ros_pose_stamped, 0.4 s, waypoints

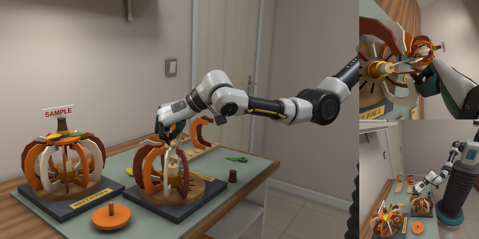R 691 -325 154, 10 -51 -85, 99 1 11, 0, tips 15 34 124, 17 54 126, 6 44 65, -10 42 58, -22 41 53. Base. Camera 929 436 422, -34 -91 -25, -94 35 1
pose: {position: {x: 0.6911, y: -0.3249, z: 0.1535}, orientation: {x: 0.688, y: 0.674, z: -0.149, w: 0.225}}
gripper: {position: 0.0000}
thumb: {thumb_x: 0.0153, thumb_y: 0.0345, thumb_z: 0.1241}
index: {index_x: 0.0166, index_y: 0.0544, index_z: 0.1265}
middle: {middle_x: 0.0063, middle_y: 0.0443, middle_z: 0.0651}
ring: {ring_x: -0.0103, ring_y: 0.0416, ring_z: 0.0585}
little: {little_x: -0.0216, little_y: 0.0406, little_z: 0.0529}
base: {forward: 0.0000, left: 0.0000, turn_left: 0.000}

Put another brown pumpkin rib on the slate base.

pose: {position: {x: 0.6910, y: -0.3251, z: 0.1546}, orientation: {x: 0.688, y: 0.674, z: -0.149, w: 0.226}}
gripper: {position: 0.0105}
thumb: {thumb_x: 0.0151, thumb_y: 0.0268, thumb_z: 0.1249}
index: {index_x: 0.0153, index_y: 0.0626, index_z: 0.1249}
middle: {middle_x: 0.0064, middle_y: 0.0436, middle_z: 0.0735}
ring: {ring_x: -0.0102, ring_y: 0.0396, ring_z: 0.0636}
little: {little_x: -0.0219, little_y: 0.0405, little_z: 0.0576}
base: {forward: -0.0001, left: -0.0001, turn_left: 0.000}
